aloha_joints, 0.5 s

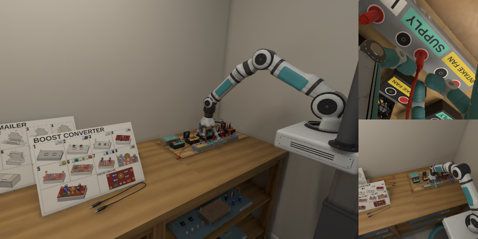R joints -9 53 84 -7 38 -66, 689 88 82, 10 -6 -99, 17 99 -4, 17, tips 0 -17 133, 110 -36 132, 10 14 132, -10 13 133, -112 -36 130. Torso joints 814. Base. Camera -203 1024 570, 76 -59 -28, -60 -80 4
[-0.165, 0.926, 1.463, -0.114, 0.664, -1.153, 0.11, 0.000, -0.017, 0.133, 0.110, -0.036, 0.132, 0.010, 0.014, 0.132, -0.010, 0.013, 0.133, -0.112, -0.036, 0.130, 0.814, 0.000, 0.000, 0.000]

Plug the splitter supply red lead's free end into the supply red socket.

[-0.165, 0.841, 1.483, -0.104, 0.729, -1.165, 0.31, 0.000, -0.033, 0.134, 0.111, -0.036, 0.130, 0.019, 0.026, 0.133, -0.020, 0.027, 0.133, -0.113, -0.036, 0.129, 0.814, 0.000, 0.000, 0.000]
